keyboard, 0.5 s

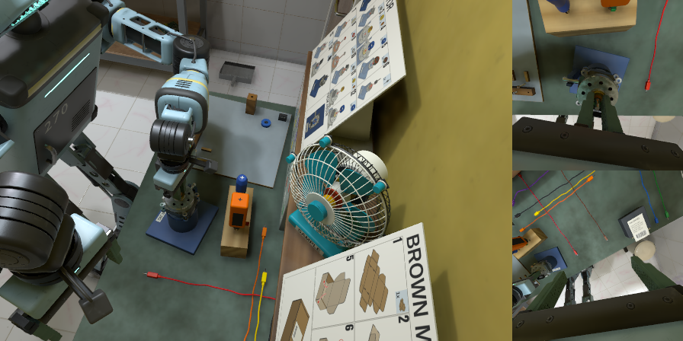R -191 519 154, 0 100 -1, -45 0 -89, 110. L -124 774 486, 0 100 1, -38 0 -93, 14. Base. Camera 943, 7 81 59, 100 -9 0

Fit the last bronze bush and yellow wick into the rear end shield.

L> f3 z6
